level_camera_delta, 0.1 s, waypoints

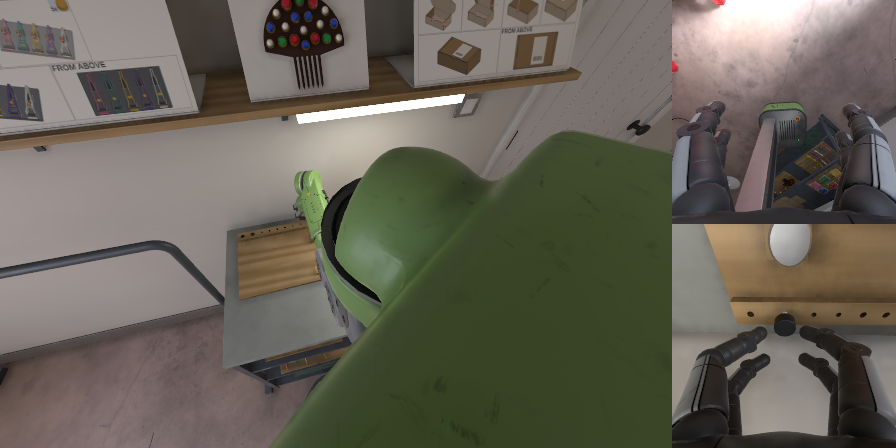R -113 771 671, -10 94 33, -96 0 -30, 35, tips 18 -26 147, 18 25 146, -18 25 146, -18 -25 147. L -298 607 -562, 1 100 0, -82 0 58, 126, tips 18 74 147, 18 -74 147, -18 -74 147, -18 74 147. Base. Head -60 52. Camera 1666, 0 78 62, 100 0 0

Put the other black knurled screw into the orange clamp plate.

R500510501500500500501t500500500i500500500m500499500r500501499 L500500500500501501500 B500500500 E499500
